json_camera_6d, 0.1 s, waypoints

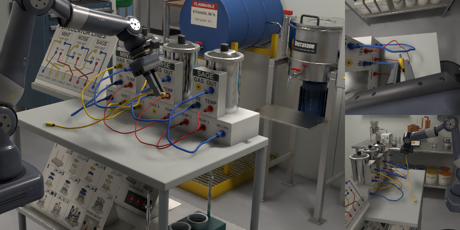R -43 -75 1806, 44 90 2, -49 26 -83, 13. Base. Camera 703, 2 -95 -32
{"arm": {"position": [-0.043, -0.075, 1.806], "rotation": [0.752, -0.354, -0.556, -0.491, 0.263, -0.831], "gripper": 0.013}, "base": [0.000, 0.000, 0.000]}

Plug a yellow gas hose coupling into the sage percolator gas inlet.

{"arm": {"position": [-0.019, -0.090, 1.820], "rotation": [0.813, -0.392, -0.431, -0.332, 0.297, -0.895], "gripper": 0.000}, "base": [0.000, 0.000, 0.000]}
